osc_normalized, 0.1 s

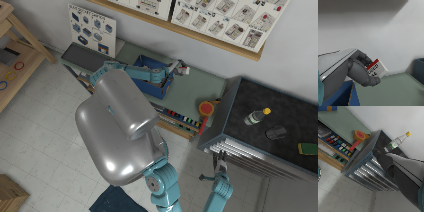R 298 -369 1051, -8 -4 -100, 90 42 -9, 30, tips 56 104 74, 27 144 97, 4 153 102. L 500 225 1080, 62 -33 -71, -71 -63 -32, 41, tips 15 -17 125, 21 -72 126, 4 -73 126. Base. Camera 47 -211 2072, 17 29 -94, 84 -54 -1

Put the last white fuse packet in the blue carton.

[0.000, 0.000, 0.000, 0.000, 0.000, 0.000, 0.38, 0.000, 0.000, 0.000, 0.000, 0.000, 0.000, 0.000, 0.000, 0.000, -0.056, 0.098, 0.128, 0.040, -0.114, -0.075, 0.46, 0.000, 0.000, 0.000, 0.000, 0.000, 0.000, 0.000, 0.000, 0.000, 0.000, 0.000, 0.000]
